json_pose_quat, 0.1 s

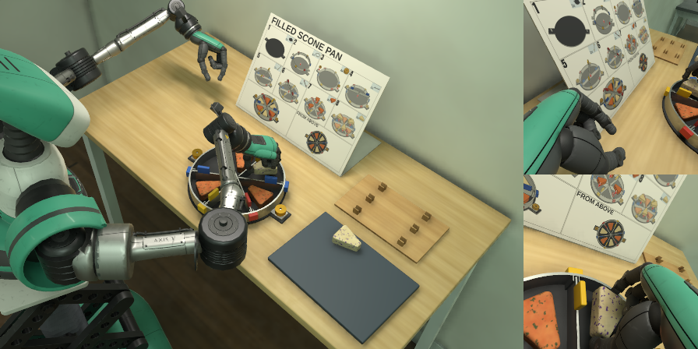R 592 -45 916, 7 -1 -100, 98 -19 7, 38, tips 16 11 125, 16 84 126, 7 43 69, -10 41 62, -21 40 56. L 616 283 983, -31 -60 -74, -90 44 2, 9, tips 15 -30 124, 16 -64 125, 6 -43 74, -10 -40 66, -21 -39 60. Base. Camera 64 -899 2002, 35 57 -75, 86 -51 1
{"right": {"position": [0.592, -0.045, 0.916], "rotation": [0.027, 0.771, 0.636, 0.024], "gripper": 0.038, "thumb": [0.016, 0.011, 0.125], "index": [0.016, 0.084, 0.126], "middle": [0.007, 0.043, 0.069], "ring": [-0.010, 0.041, 0.062], "little": [-0.021, 0.040, 0.056]}, "left": {"position": [0.616, 0.283, 0.983], "rotation": [0.314, 0.498, -0.787, 0.184], "gripper": 0.009, "thumb": [0.015, -0.030, 0.124], "index": [0.016, -0.064, 0.125], "middle": [0.006, -0.043, 0.074], "ring": [-0.010, -0.040, 0.066], "little": [-0.021, -0.039, 0.060]}, "base": [0.000, 0.000, 0.000]}

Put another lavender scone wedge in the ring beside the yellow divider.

{"right": {"position": [0.591, -0.045, 0.904], "gripper": 0.023, "thumb": [0.016, 0.014, 0.125], "index": [0.016, 0.081, 0.126], "ring": [-0.010, 0.040, 0.062]}, "left": {"thumb": [0.016, -0.029, 0.124], "middle": [0.006, -0.044, 0.074]}}
